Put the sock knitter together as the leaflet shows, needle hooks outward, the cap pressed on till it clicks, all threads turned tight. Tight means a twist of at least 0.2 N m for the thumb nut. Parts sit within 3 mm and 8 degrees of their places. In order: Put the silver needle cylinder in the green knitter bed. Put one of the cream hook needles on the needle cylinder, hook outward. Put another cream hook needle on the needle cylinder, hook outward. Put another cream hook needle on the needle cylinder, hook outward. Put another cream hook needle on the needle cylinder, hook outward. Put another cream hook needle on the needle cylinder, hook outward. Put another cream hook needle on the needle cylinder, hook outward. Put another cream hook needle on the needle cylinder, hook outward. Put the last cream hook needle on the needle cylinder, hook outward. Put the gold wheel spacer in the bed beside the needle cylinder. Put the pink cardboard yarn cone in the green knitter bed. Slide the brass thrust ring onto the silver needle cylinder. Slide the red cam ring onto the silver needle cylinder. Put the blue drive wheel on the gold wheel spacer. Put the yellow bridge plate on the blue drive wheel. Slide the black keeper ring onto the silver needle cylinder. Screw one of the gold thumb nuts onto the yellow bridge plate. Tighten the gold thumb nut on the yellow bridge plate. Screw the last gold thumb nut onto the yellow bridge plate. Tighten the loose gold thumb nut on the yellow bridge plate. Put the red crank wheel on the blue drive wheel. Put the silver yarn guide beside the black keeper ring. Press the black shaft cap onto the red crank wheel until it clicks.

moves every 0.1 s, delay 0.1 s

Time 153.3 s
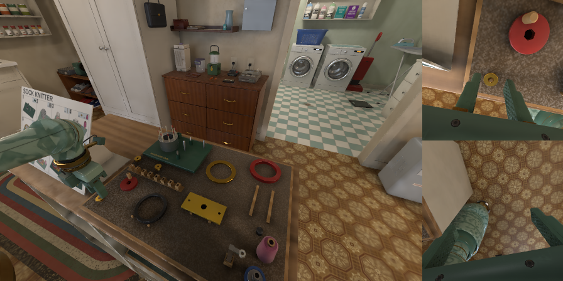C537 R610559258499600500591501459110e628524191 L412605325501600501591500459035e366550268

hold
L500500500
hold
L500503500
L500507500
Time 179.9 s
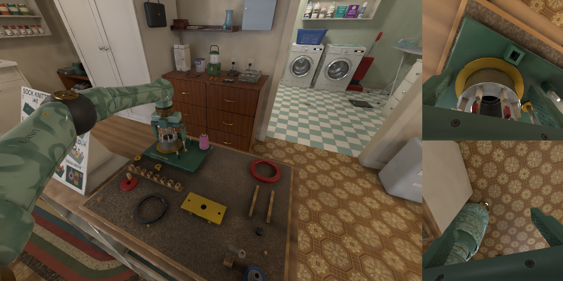C537 R610559258499600500591501459110e628524191 L455602393500600501598500483110e424537328

L500461500e502481500
L500461499e502478498
L504468497499501500500e504485499
L511481494499504500500e503491498
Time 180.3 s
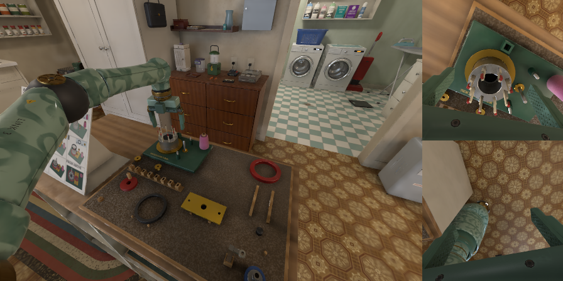C537 R610559258499600500591501459110e628524191 L456586393501600501598500483110e423529327

L522492489500508500500
L535497483500512500500
L544499479500515500500
L547500478500516500500
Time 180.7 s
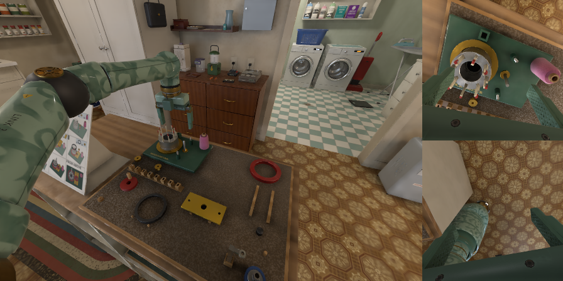C537 R610559258499600500591501459110e628524191 L468583387500600500595500468110e425525327

L548502477500516500500
L549503476500516500500
L548505477499516500500
L549507477499517499500e528501502
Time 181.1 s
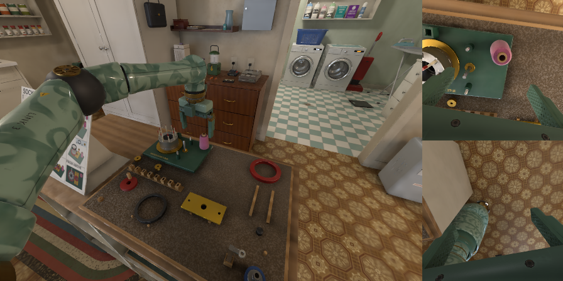C537 R610559258499600500591501459110e628524191 L489584377500600500584500446110e433525328

L547510477500516499500e528501501
L546513477500516500500
L546517478500516500500
L545520479500515499500
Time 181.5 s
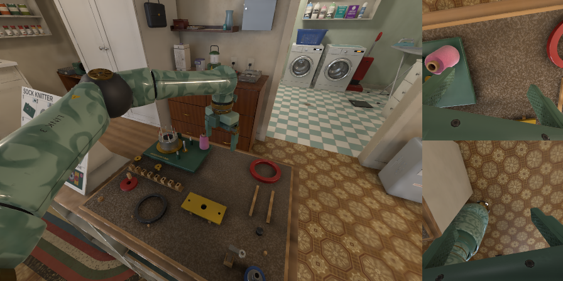C537 R610559258499600500591501459110e628524191 L513590365500600500565500424110e451528329

L544522479500515499500
L544522479501515499500
L543521480501514499500
L540520481500513500500
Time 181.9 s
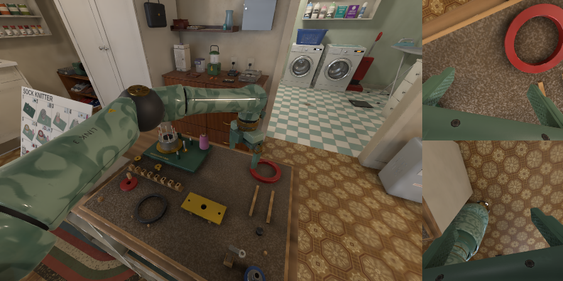C537 R610559258499600500591501459110e628524191 L533600356501600500546499411110e467536326

L532518484500511500500
L523513489501508499500
L512507494501504499500
L504503498
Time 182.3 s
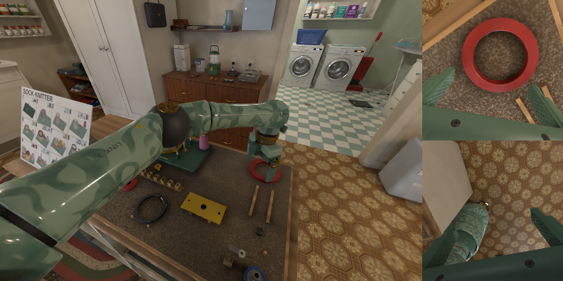C537 R610559258499600500591501459110e628524191 L544606350501600500535499406110e477541322

hold
hold
hold
L500497499500497500500
L500495498500493500500
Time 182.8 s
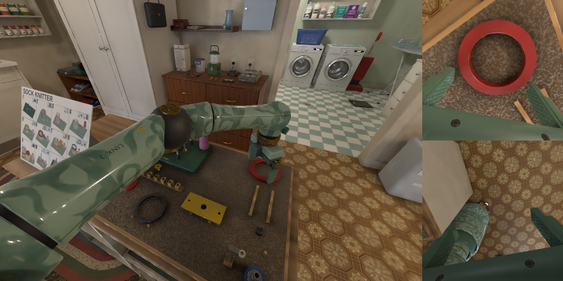C537 R610559258499600500591501459110e628524191 L544607351501600500535499406110e477541322

L501497496500488500500
L501500496500485500500e501494500
L501501496500487500500
L501501497500490500500
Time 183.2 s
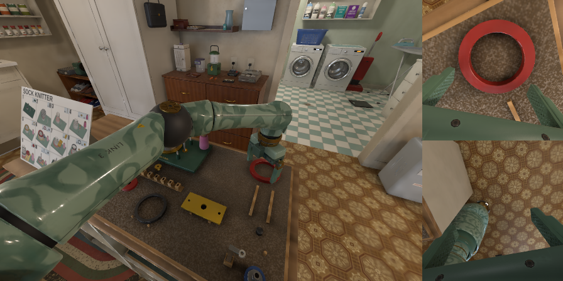C537 R610559258499600500591501459110e628524191 L544606349501600500550499413110e477539322

L500500498
L500500499500499500500
hold
hold
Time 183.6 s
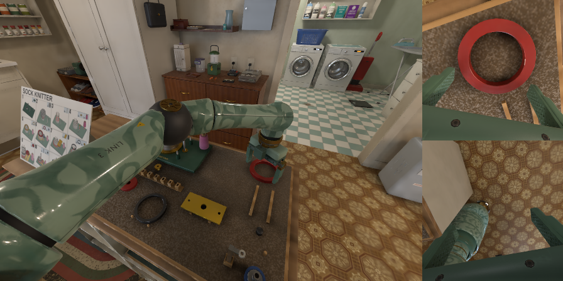C537 R610559258499600500591501459110e628524191 L544606349501600500558499418110e478538322

L499504499
L499508499
L501510501
L503509502
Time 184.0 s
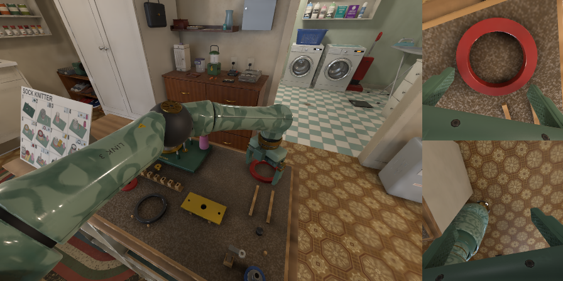C537 R610559258499600500591501459110e628524191 L544609349501600500558499418110e478541321

L505505503
L505501504
L505500503
L504500502
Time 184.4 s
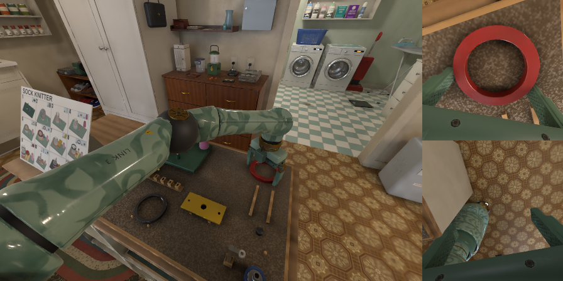C537 R610559258499600500591501459110e628524191 L546611350501600500558499418110e482543319

hold
L501499501
L500499501
hold
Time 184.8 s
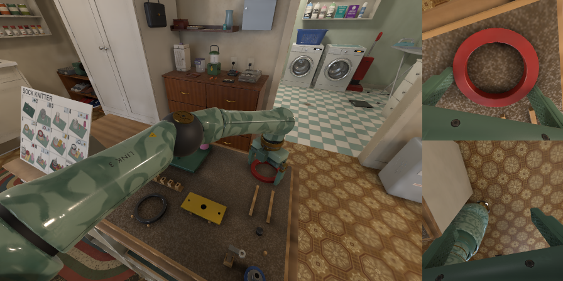C537 R610559258499600500591501459110e628524191 L547611351501600500558499418110e483543318

hold
L499499500500504500500
L498499500500508500500
L499499500500510500500
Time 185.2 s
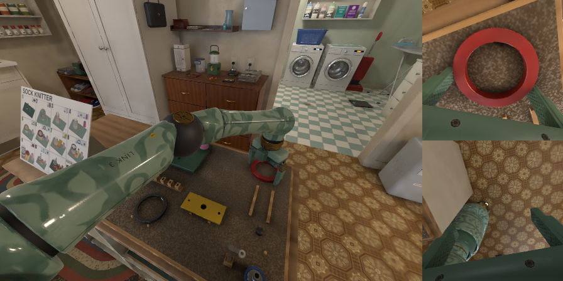C537 R610559258499600500591501459110e628524191 L547611351501600500554499416110e483543318

L500500501500510500500
L502500502500506500500
L503500502
hold
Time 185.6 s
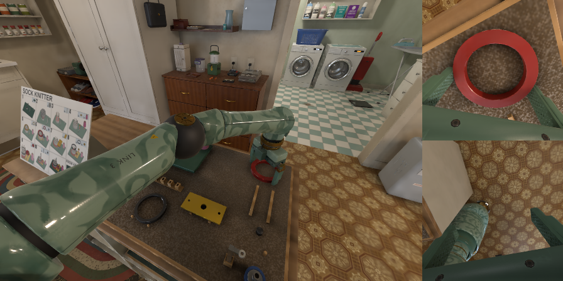C537 R610559258499600500591501459110e628524191 L548611352501600500544499410110e484544318

hold
hold
L500499499500500500490
L500499499500500500490
L500499500500500499490
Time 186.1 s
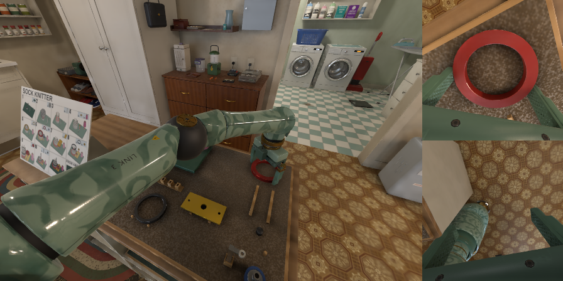C537 R610559258499600500591501459110e628524191 L548611352500600500544500410110e485544317

hold
L500496500
L500489499
L496484501
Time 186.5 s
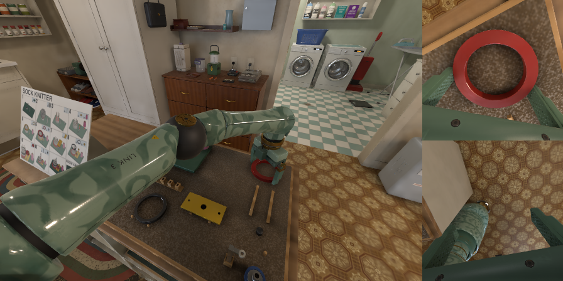C537 R610559258499600500591501459110e628524191 L548611352501600500544499410109e485544317

L489482503500501500500
L478481507500503500500
L467480511500504499500e462483518
L459479514500504499500e456482518
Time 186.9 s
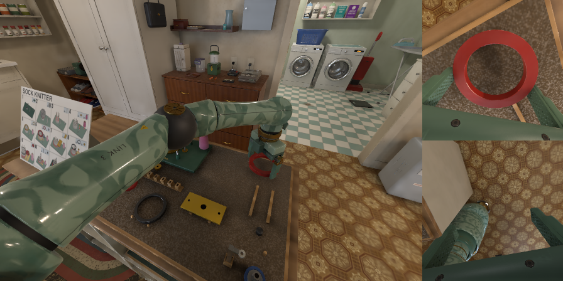C537 R610559258499600500591501459110e628524191 L543603353501600500542500409109e478539322

L455478515500504499500e455484515
L455478515500505499500
L455478515500505499500
L454479515500504499500
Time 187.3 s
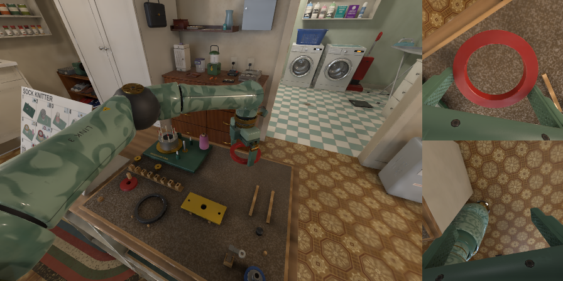C537 R610559258499600500591501459110e628524191 L525595360503600501536499407109e458532328

L453480516500504500500
L453482516500505500500
L453486516500505499500
L452489516500505499500
